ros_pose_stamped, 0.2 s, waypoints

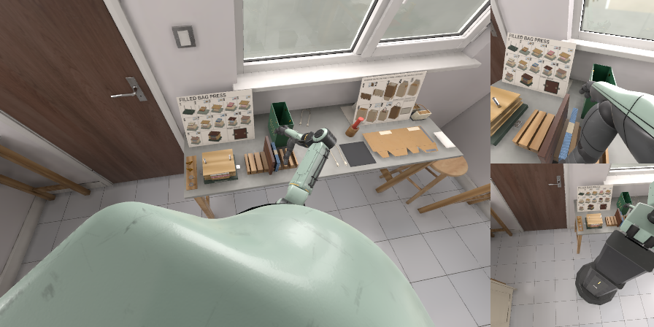R 628 198 892, -34 32 -88, 75 65 -5, 115, tips 19 -43 126, 27 155 127, 5 155 127, -16 153 125. Base. Head 34 60. Camera 85 38 1661, 42 28 -86, 56 -83 0
pose: {position: {x: 0.6277, y: 0.1980, z: 0.8924}, orientation: {x: -0.408, y: -0.881, z: -0.077, w: 0.227}}
gripper: {position: 0.1152}
thumb: {thumb_x: 0.0194, thumb_y: -0.0434, thumb_z: 0.1264}
index: {index_x: 0.0274, index_y: 0.1548, index_z: 0.1265}
middle: {middle_x: 0.0052, middle_y: 0.1555, middle_z: 0.1270}
ring: {ring_x: -0.0159, ring_y: 0.1535, ring_z: 0.1245}
base: {forward: 0.0000, left: 0.0000, turn_left: 0.000}
head: {pan: 0.600, tilt: 1.042}

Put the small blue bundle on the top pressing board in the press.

pose: {position: {x: 0.6312, y: 0.2010, z: 0.8826}, orientation: {x: -0.408, y: -0.881, z: -0.076, w: 0.228}}
thumb: {thumb_x: 0.0194, thumb_y: -0.0362, thumb_z: 0.1329}
index: {index_x: 0.0274, index_y: 0.1459, index_z: 0.1355}
middle: {middle_x: 0.0052, middle_y: 0.1477, middle_z: 0.1348}
ring: {ring_x: -0.0159, ring_y: 0.1469, ring_z: 0.1310}
